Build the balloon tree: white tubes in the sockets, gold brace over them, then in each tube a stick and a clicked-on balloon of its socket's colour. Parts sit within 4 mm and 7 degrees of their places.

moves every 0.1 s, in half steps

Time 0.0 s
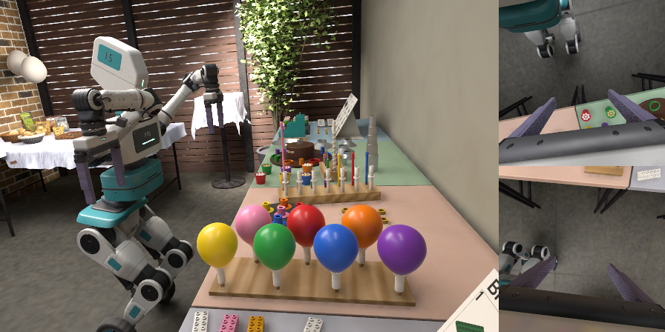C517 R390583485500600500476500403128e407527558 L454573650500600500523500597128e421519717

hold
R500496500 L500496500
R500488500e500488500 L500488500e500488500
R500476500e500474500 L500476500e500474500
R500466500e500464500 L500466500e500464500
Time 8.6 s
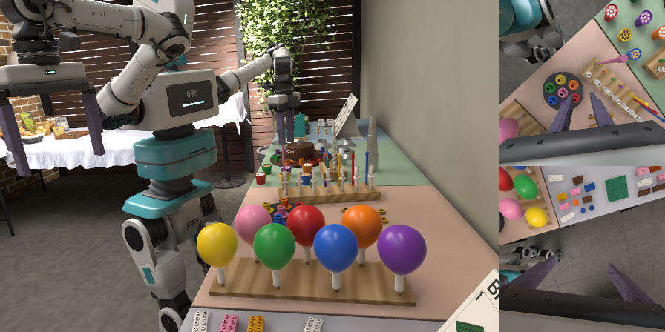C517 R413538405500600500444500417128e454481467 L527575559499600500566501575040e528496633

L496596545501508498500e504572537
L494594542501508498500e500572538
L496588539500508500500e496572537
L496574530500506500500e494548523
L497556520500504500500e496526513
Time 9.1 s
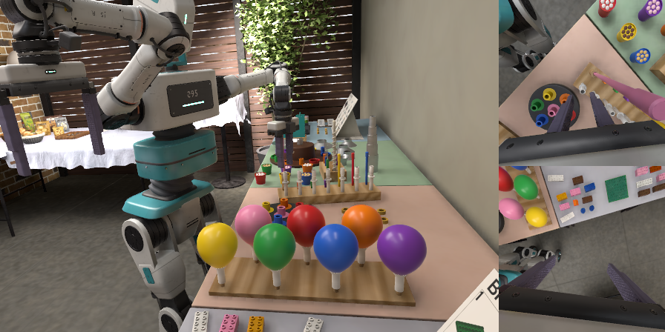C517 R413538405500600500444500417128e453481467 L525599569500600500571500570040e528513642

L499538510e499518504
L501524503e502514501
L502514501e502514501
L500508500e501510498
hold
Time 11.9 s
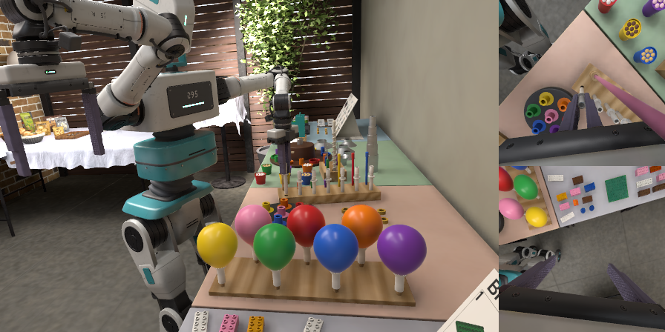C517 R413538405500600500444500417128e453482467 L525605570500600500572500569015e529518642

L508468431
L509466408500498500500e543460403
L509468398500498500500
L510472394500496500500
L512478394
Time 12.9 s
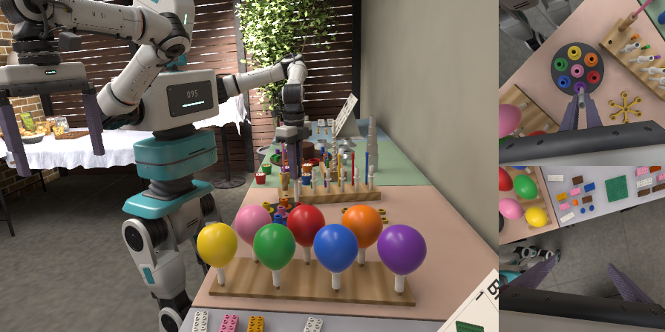C517 R413538404500600500444500417128e454482467 L530594520499600501568499573015e540508591

L503530484
L501524496
L500516500
L500510500
hold
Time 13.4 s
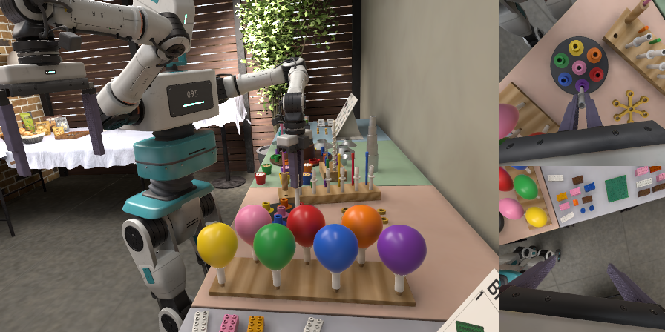C517 R413538405500600500444500417128e454482467 L530599518500600500568500573015e540511589

hold
hold
L499502504
L497506508
L498512506
L499520502
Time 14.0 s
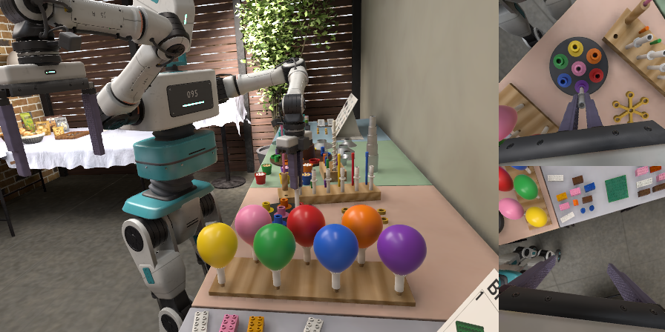C517 R413538405500600500444500417128e454482467 L530600518500600500569500573015e540512589

L500524500
L499526502
L499530502
L499534502
L499532504
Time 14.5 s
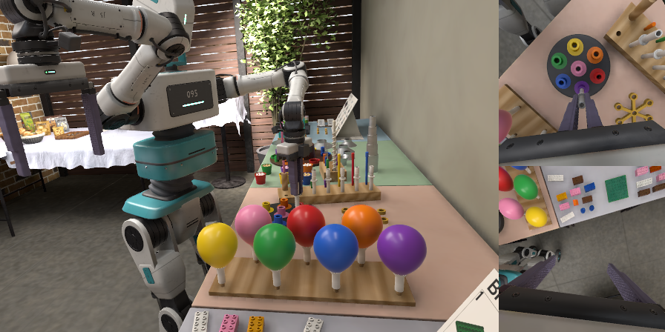C517 R413538405500600500444500417128e454482467 L530607518500600500569500573015e541515588

L501528504502500501500
L499512504
L499502502
L499500502
hold
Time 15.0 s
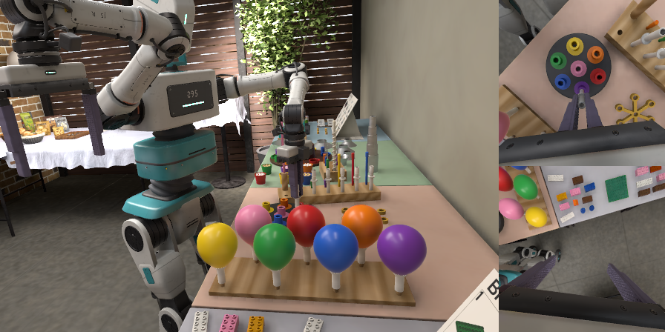C517 R413538405500600500444500417128e454482467 L530608518500600500569500573015e541516588

L499500502500500500500
hold
hold
L500500500502500501525
hold
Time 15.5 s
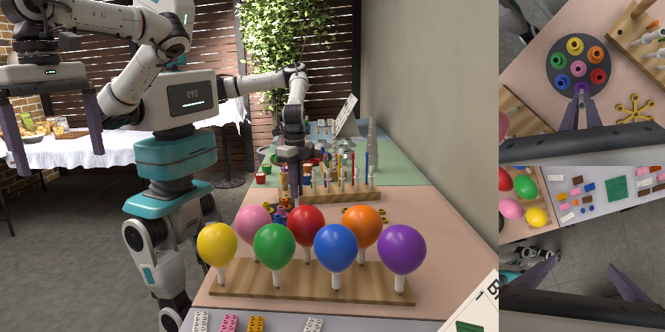C517 R413538405500600500444500417128e454482467 L530608518500600500568500573015e541516588

hold
hold
hold
hold
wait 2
L489500513500494500500
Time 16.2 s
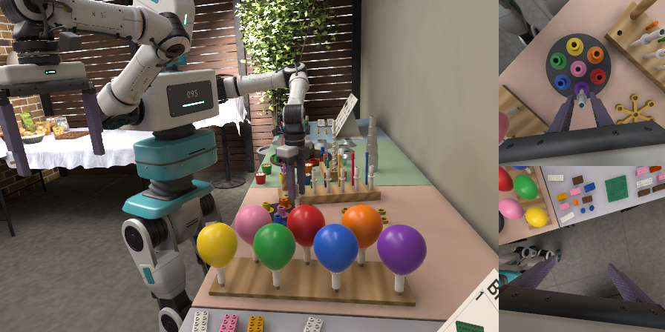C517 R413538405500600500444500417128e454482467 L530608519500600501568500573040e541516588

L475498530500486500500
L467490554500478500500e502480545
L468480576500472500500
L489468585500468500500
L513462587500466500500
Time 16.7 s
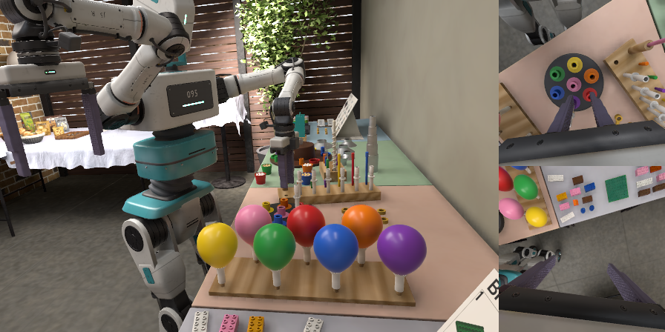C517 R413538405500600500444500417128e454482467 L524603536500600500549500587040e541511603

L535460583501466503500
L549462582501466503500
L556468580502466501500
L553476581502466501500e468504589
L542494583502468501500e465508579
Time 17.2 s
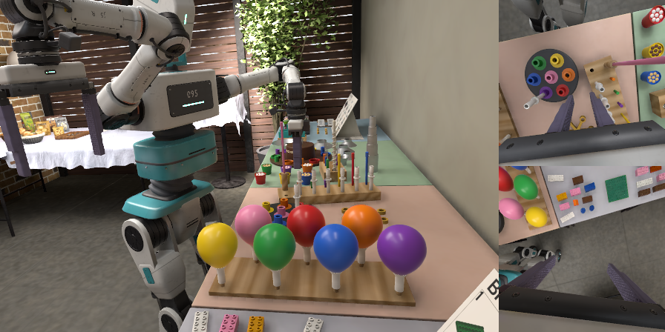C517 R413538405500600500444500417128e453482467 L537594558499600499518501598040e534511630

L528512581503470499500
L509526562503476499500
L497532539501482498500
L496530520500490500500
L500524506
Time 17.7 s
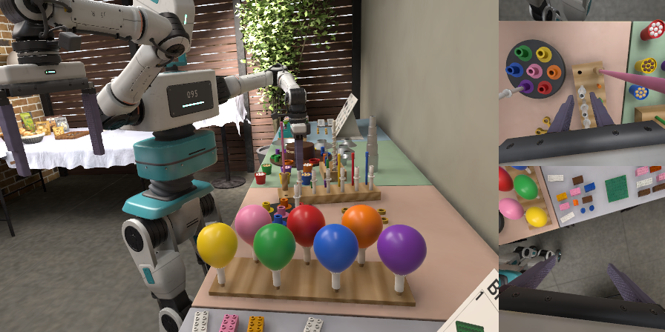C517 R413538405500600500444500417128e453482467 L539601571500600499501501600040e528516643

L500516500
L500508500
L500504500
hold
hold
hold
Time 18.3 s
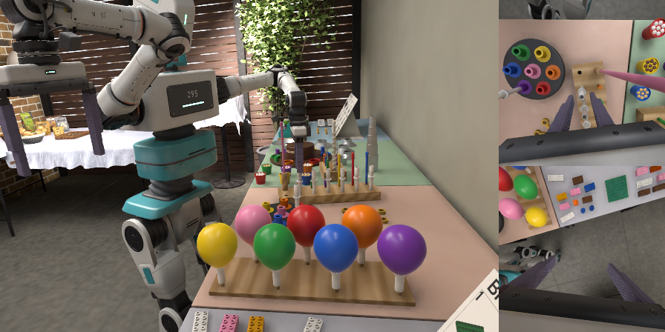C517 R413538405500600500444500417128e453482467 L539603571499600500501500600040e528517643

L500518500
L498534499501500498500
L498544499
L498542499501500498460
L500528500
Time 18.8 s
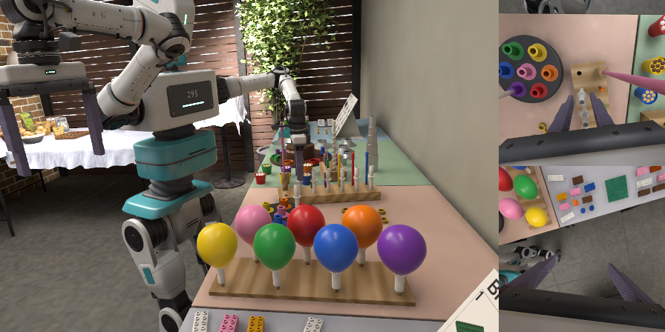C517 R413538405500600500444500417128e453482467 L539612571500600500501500600040e530519641

L500512500500500500500
hold
hold
hold
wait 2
L500488500
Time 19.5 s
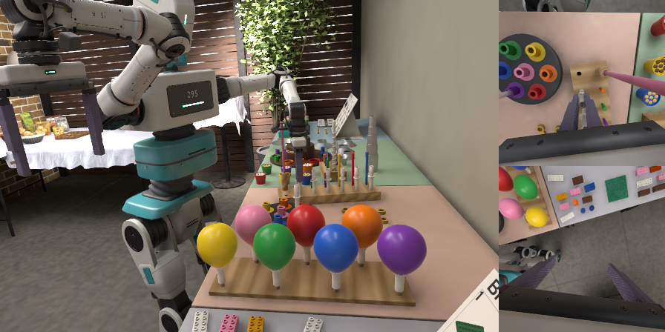C517 R413538405500600500444500417128e453482467 L539613571500600500501500600014e530519640

L500472500
L500460500
L501454498
L493460483
L484470465
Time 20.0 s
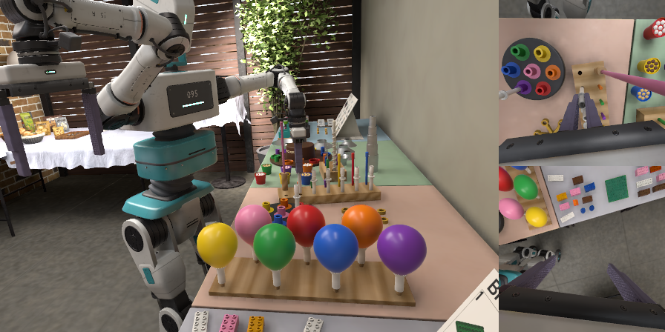C517 R413538405500600500444500417128e453482467 L538604570500600500501500600014e529517641

L473478441500498500500
L466480419
L461482409499498502500e537472407
L458482406499498502500
L458484404
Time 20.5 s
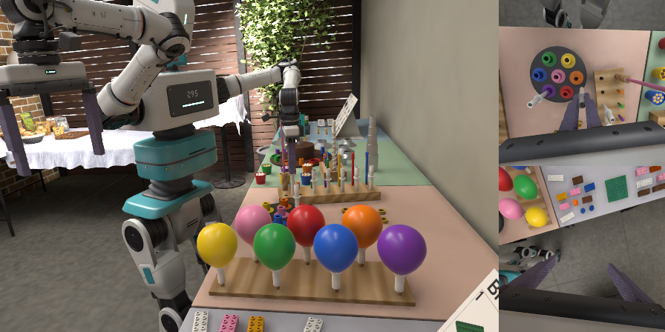C517 R413538405500600500444500417128e454482467 L529598548500600501499499600014e538511620

L458488404498498499500
L460488405
L460490406497498501500e500486399
L460494411499496502500
L464496418
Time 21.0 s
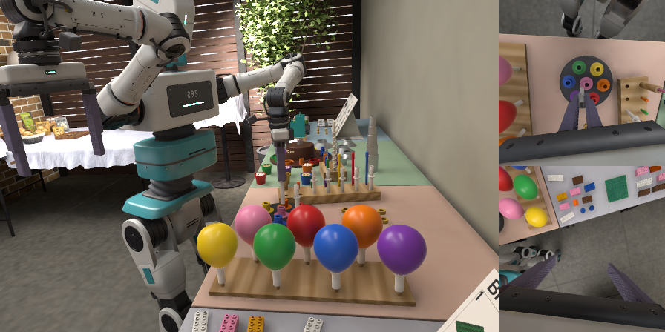C517 R413538405500600500444500417128e454482467 L518595523500600501497499600014e540507591

L472502438
L482510460
L492516480
L498518493
L502514501
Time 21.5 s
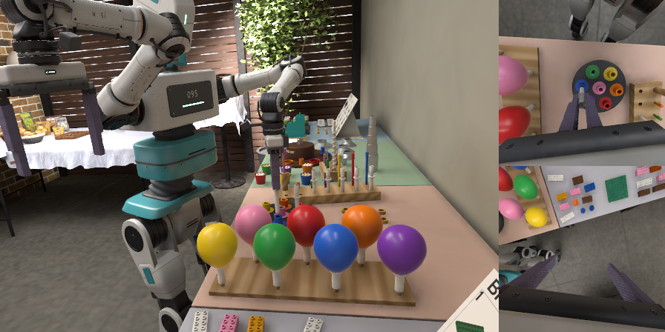C517 R413538405500600500444500417128e454482467 L513598513499600501497499600014e538510580

L501510503
hold
hold
hold
hold
L499502502499500497500
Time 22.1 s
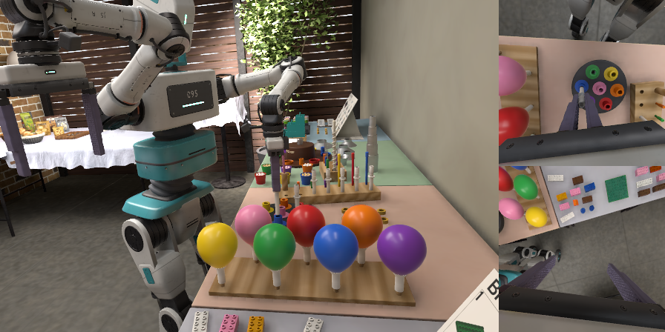C517 R413538405500600500444500417128e453482467 L513599513499600500497499600014e538510580

L499510502
L500518500
L500524500
L500526500
L499528502
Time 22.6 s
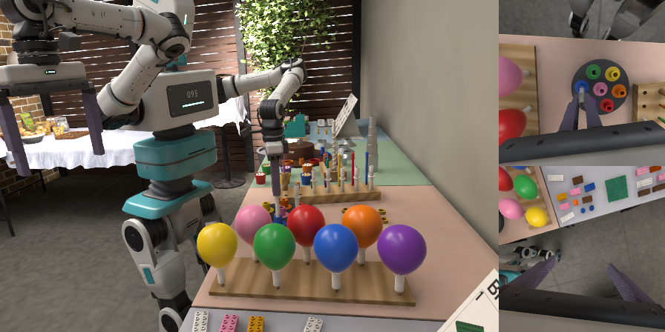C517 R413538405500600500444500417128e453482467 L513603513501600500497500600014e539512580

L499532502
L501534503501500503500
L501530504
L499512504
L499498502
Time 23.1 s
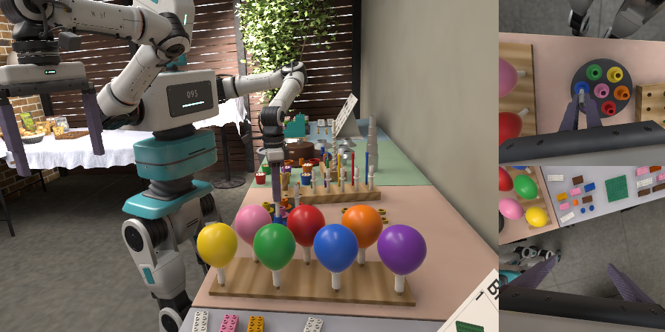C517 R413538405500600500444500417128e453482467 L513608513500600500497500600014e539515579

L500496500500500500500
hold
hold
L500496500501500498526
hold
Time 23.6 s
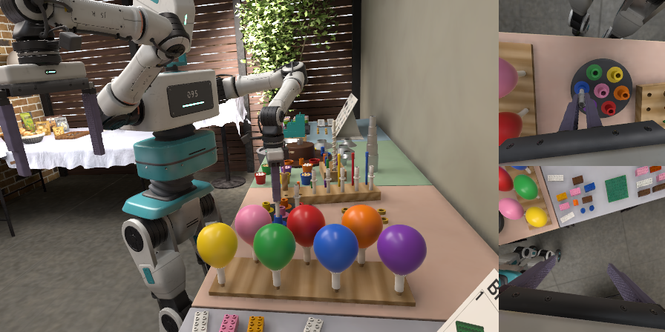C517 R413538405500600500444500417128e453482467 L513608513500600499497501600014e539515579

hold
hold
hold
hold
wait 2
L502480501
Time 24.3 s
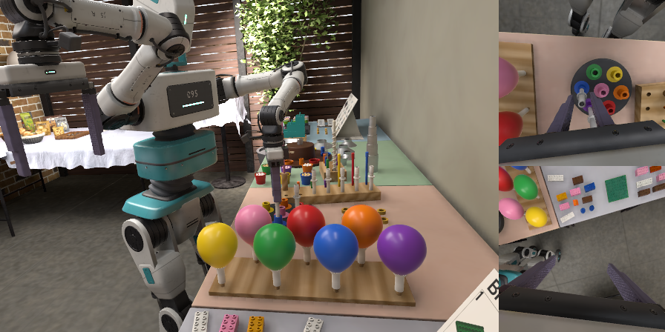C517 R413538405500600500444500417128e453482467 L513607513501600500497500600040e539514579

L506458502e499474510
L518432508e499462523
L533416515e500458538
L554422527501502503500e501464553
L571438539e504478565
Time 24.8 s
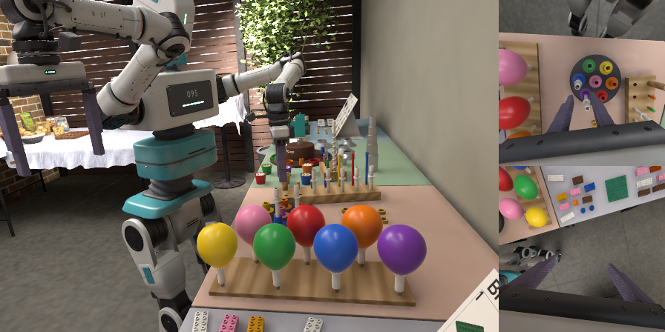C517 R413538405500600500444500417128e454482467 L519591516501600499497501600040e539505588

L579458554500502500500
L580476565
L576494576
L570506580502502501500
L559516587
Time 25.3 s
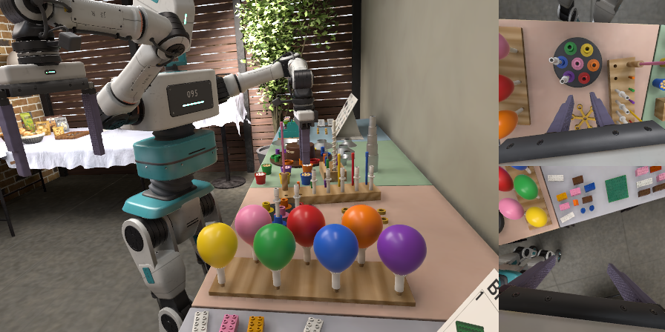C517 R413538405500600500444500417128e454481467 L539584532500600499498501600040e539507610

L551522593e485514583
L542526596501502498500
L534532595
L523540594
L513544587502502501500
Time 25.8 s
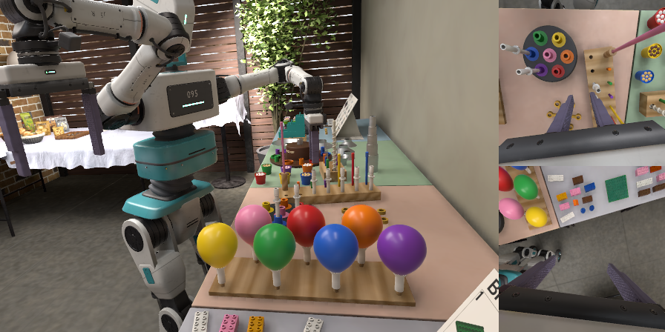C517 R413538405500600500444500417128e453482467 L551591558500600499500501600040e533513633

L506544565
L501542540
L500534519
L498524506
L500514500
